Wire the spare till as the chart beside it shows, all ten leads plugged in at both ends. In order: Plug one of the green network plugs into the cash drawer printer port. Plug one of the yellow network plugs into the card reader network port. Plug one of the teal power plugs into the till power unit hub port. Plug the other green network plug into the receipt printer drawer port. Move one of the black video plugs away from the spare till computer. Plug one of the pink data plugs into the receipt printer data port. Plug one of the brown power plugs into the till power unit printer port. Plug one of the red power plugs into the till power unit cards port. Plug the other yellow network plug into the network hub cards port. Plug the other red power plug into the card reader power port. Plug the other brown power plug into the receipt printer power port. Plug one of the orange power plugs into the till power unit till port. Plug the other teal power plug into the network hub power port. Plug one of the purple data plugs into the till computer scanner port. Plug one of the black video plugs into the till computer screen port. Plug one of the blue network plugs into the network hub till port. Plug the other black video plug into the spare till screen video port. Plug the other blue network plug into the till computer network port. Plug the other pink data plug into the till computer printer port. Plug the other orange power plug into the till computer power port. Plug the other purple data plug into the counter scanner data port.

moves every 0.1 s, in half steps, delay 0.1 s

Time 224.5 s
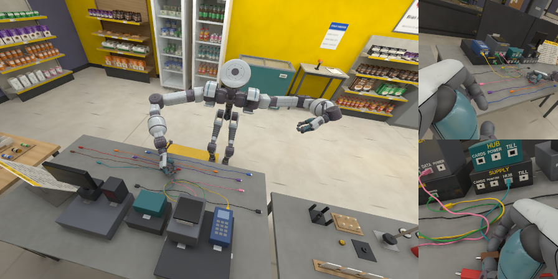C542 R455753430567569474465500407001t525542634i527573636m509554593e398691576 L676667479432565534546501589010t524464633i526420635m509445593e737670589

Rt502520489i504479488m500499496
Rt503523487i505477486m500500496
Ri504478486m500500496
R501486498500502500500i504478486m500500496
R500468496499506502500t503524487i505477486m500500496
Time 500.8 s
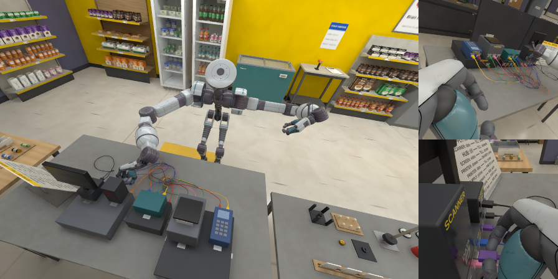C542 R387729388482585451407502537003t524540633i528572636m508557578e396689515 L647667472432564535546500589009t524463633i526420635m509446593e708687575

R496500485
R497498488
Re503494497
Rt503514493i501486492m500499501
R499502497t504516492i502484491
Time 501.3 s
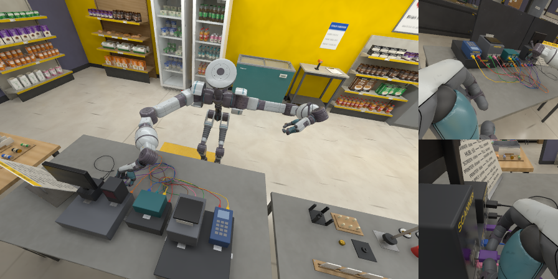C542 R387728385482585451407502537003t524540633i528572636m508557578e398688513 L647667472432564535546500589009t524463633i526420635m509446593e708687575

R499504497t504519491i504482490
Rt504521489i504480488
Rt504523488i505479486
Rt504524487i505478485
hold
R499504497
hold
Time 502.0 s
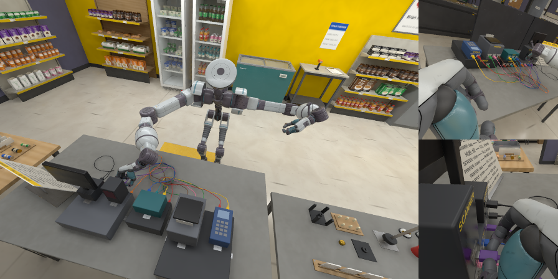C542 R387728385482585451407502537003t524540633i527572636m509556579e398688513 L647667472432564535546500589009t524463633i526420635m509446593e708686575

hold
hold
R498502495
R497500492
R497502488
R497502488
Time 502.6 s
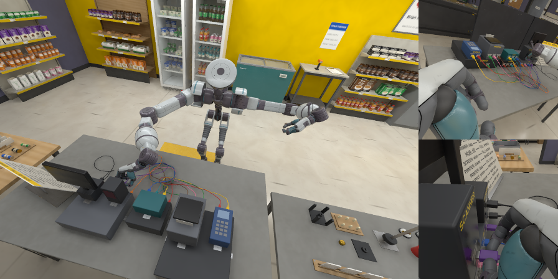C542 R387728385482585451407502537002t523541633i527572636m509556579e399688512 L647667472432564535546500589009t524463633i526420635m509446593e708686575

R498502486
R496502485
R497504483
R497504483
R497504483
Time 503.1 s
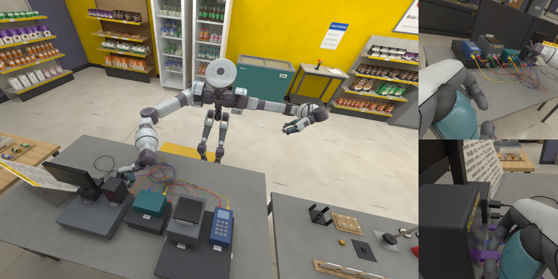C542 R387728383482585451407502537002t523541632i527572636m509556579e400688511 L647667473432564535546500589009t524463633i526420635m509446593e708686575

R498504481
hold
hold
R496504489
R496502494
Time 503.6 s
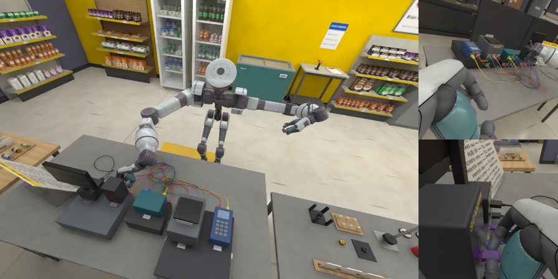C542 R387728383482585450407502537002t521542632i527572636m509556579e401688510 L647667473432564535546500589009t524463633i526420635m509446593e708686575

R496502498
R499502502
R499500502
hold
hold
R501500498t502512495i502487493
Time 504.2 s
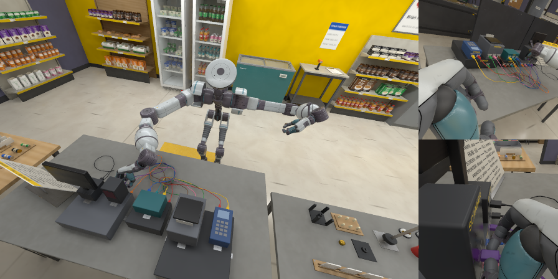C542 R387728383482585450407502537002t522542632i527572636m509556579e400688511 L647667472432564535545500589009t524463633i526420635m509446593e708686575

R503500499t500500499i500499500
Rt500499500i500501500
hold
Rt501500500i500501500
Rt500499500
R502488501t500495500i499504499m500500501e497488501
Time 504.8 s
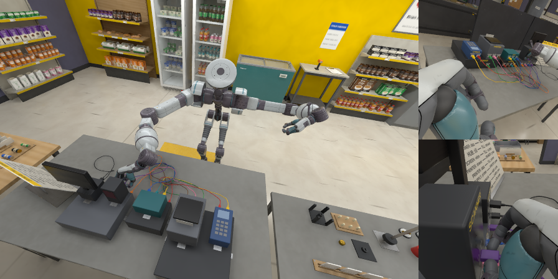C542 R387728383482585451407502537005t522540632i527574636m509556579e400688511 L647667472432564535546500589009t524463633i526420635m509446593e708686575

R502474505t501493501i499507499m500499506
R506456520t502496501i500507499m500498509
R509448542t502500501i500503500m500498509
R514450570t501503500i500499500m500500507e455484550
R516458595501498498500m500501505e440484569
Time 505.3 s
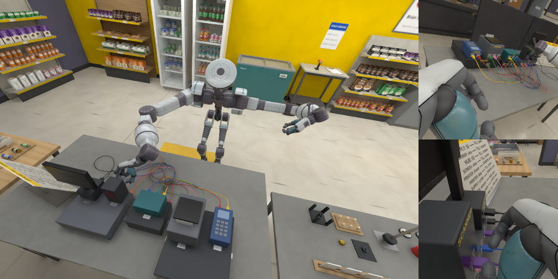C542 R389719388482585450407501537012t524535633i526581636m508553588e397685514 L647667472432564535546500589009t524463633i526420635m509446593e708687575

R513464611499490497500e427486592
R506466615499482497500m500500502e424492608
R501464608497472497500m500500501e426492622
R497466602496464494500e431490631
R494468594494458493500e436486640
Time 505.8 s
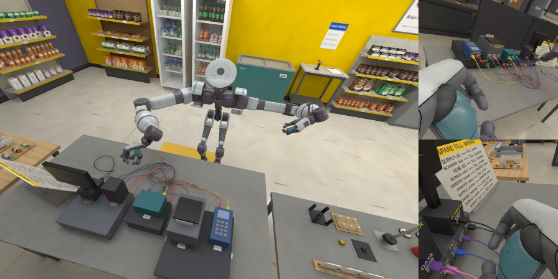C542 R392709417492583445402504519010t524537633i526580635m509554593e377681544 L647667472432564535546500589009t524463633i526420635m509446593e708686575

R493470592494458493500e444484641
R492468589494458493500
R492466589494458493500
R492466589494458493500
R492468589494458493500
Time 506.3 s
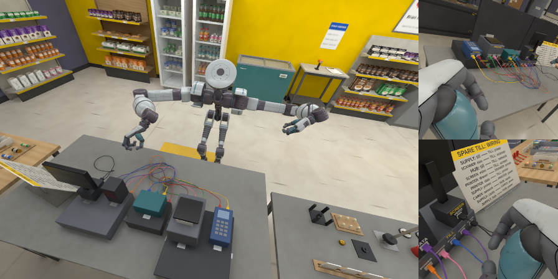C542 R392701439516580442402507484010t524537633i526580635m509554593e366678579 L647667472432564535545500589009t524463633i526420635m509446593e708687575

R492468589494458493500
R493468587494456493500
R493468587494456493500
R491466586492458494500
R491466586492458494500
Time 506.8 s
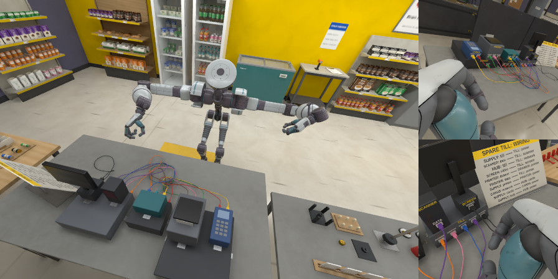C542 R392694459537577448413509452010t524537633i526580635m509554593e366674606 L647667472432564535545500589009t524463633i526420635m509446593e708687575

R491466586493458492500
R492466584494458493500
R492466584494458493500e526494587
R492466584492458494500e526506573
R492466584492458494500
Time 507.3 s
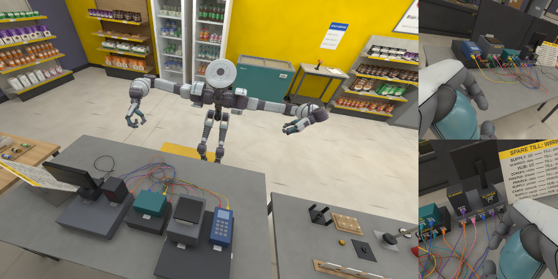C542 R391685481556573460435509425010t524537633i526580635m509554593e372670633 L647667472432564535546500589009t524463633i526420635m509446593e708687575

R492468584494458493500
R495468583494456493500
R494466581494456493500
R494466581494458493500
R496466582494458493500e507520514
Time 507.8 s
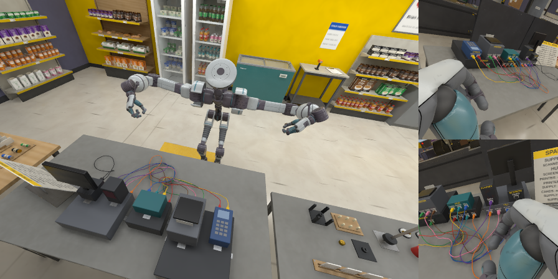C542 R391677503570568479466505406010t524537633i526580635m509554593e377672647 L647667472432564535546500589009t524463633i526420635m509446593e708686575

R496468582494458495500e505520509
R495468577494460495500e501518503
R495472568496462494500 Le500500500
R495476553498470495500e498502495
R496488538499478497500e498498495
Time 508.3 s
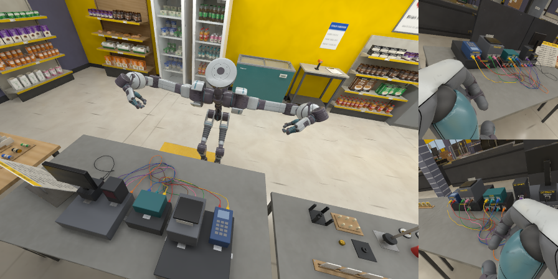C542 R391669523576565499498501400010t524537633i526580635m509554593e379677650 L647667472432564535546500589009t524463633i526420635m509446593e708686575

R500490520e497498497 Le501496503
R501494507501494498500
R499500502501498498500
hold
hold
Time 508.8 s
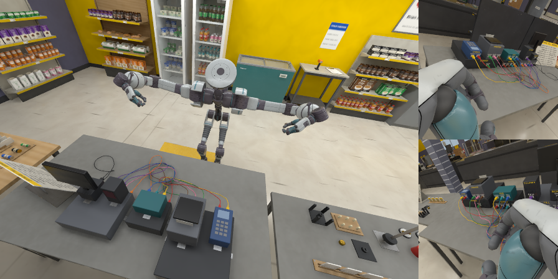C542 R391668527577564504505500400010t524537633i526580635m509554593e378677649 L647667472432564535546500589009t524463633i526420635m509446593e708686575

hold
hold
hold
hold
hold
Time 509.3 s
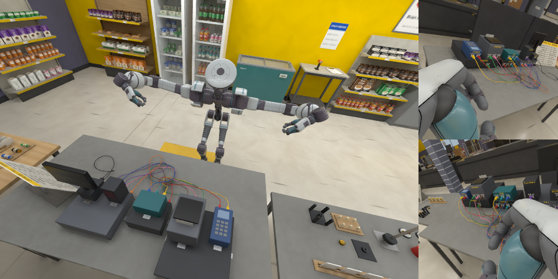C542 R391668527577564504505500400010t524537633i526580635m509554593e378677649 L647667472432564535546500589009t524463633i526420635m509446593e708686575

hold
hold
hold
hold
hold
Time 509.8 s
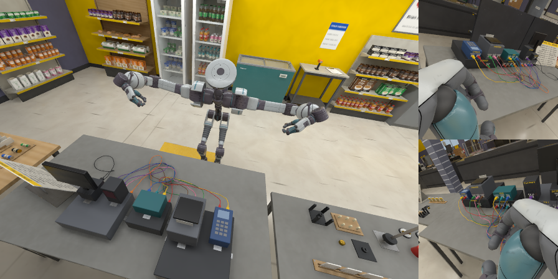C542 R391668527577564504505500400010t524537633i526580635m509554593e378677649 L647667472432564535546500589009t524463633i526420635m509446593e708686575

done
